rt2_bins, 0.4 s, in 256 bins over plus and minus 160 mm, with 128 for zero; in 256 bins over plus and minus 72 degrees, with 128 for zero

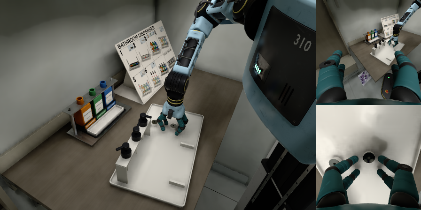R 240 -288 885, 0 0 -100, -89 46 0, 42, tips 19 -29 131, 19 29 131, -19 29 131, -19 -29 131. L 326 283 1238, 37 -85 -37, -92 -37 -8, 112, tips 19 66 131, 19 -66 131, -19 -66 131, -19 66 131. Base. Camera 374 332 1506, -9 -77 -63, -100 7 5

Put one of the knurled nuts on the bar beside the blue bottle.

0 128 128 126 128 128 128 164 128 129 128 128 126 128 128 126 128 128 130 128 128 128 128 128 128 128 0 128 128 128 128 128 128 128 128 128 128 128 128 128 128 128
